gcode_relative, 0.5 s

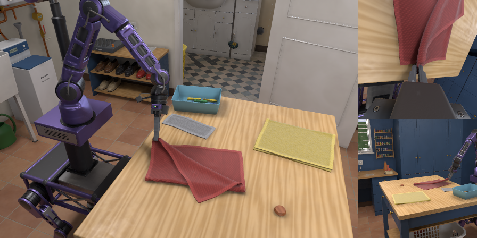R 428 -27 924, 10 -49 -87, 17 -85 50, 4. Camera 837 -842 1626, -29 78 -56, 94 35 0

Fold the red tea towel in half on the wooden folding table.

G91 G1 X-2.5 Y-2.1 Z-35.7 A0.0 B0.0 C0.0 S32.4
